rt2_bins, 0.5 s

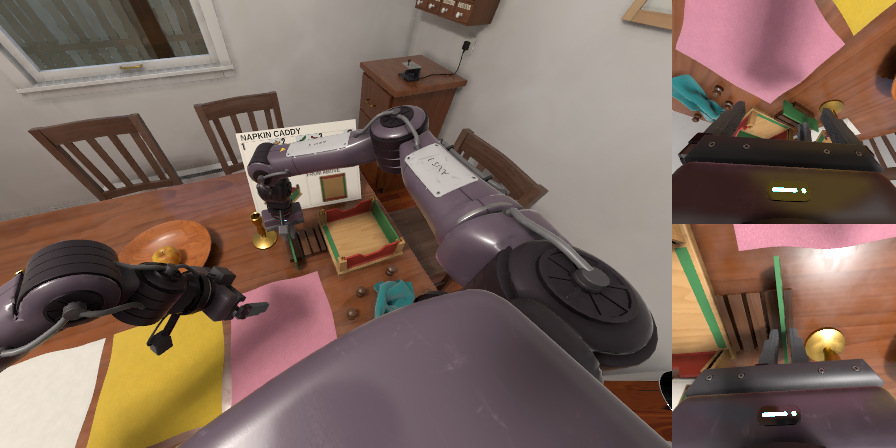R 550 -139 77, 0 0 -100, 23 97 0, 15. L 388 30 184, 17 -39 -91, 92 39 0, 110. Base. Head -33 52. Camera 119 -41 675, 51 -33 -79, -54 -84 0

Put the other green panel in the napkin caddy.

0 128 127 104 128 128 128 220 128 128 128 128 128 128 0 128 128 128 128 128
